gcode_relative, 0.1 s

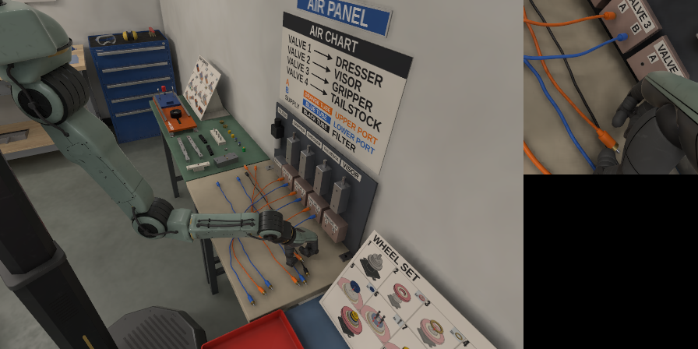R 492 -450 8, -3 -23 -97, 99 -11 0, 20, tips 22 29 129, 23 84 130, 8 53 89, -13 48 79. Base. Camera -123 -789 889, 61 52 -60, 65 -76 1

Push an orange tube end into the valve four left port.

G91 G1 X0.1 Y-0.2 Z5.1 A0.0 B-0.1 C-1.0 S20.4
